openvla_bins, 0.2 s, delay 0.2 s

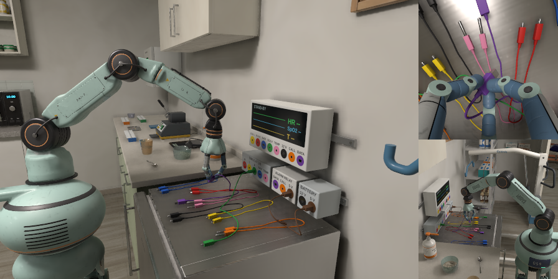R 8 136 994, -6 97 22, 50 -16 85, 10, tips 0 -16 146, 5 3 143, -14 10 147. Base. Camera 483, 0 -97 -24

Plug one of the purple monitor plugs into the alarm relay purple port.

145 129 125 143 180 119 0 128 130 127 125 126 125 132 125 125 128 128 128
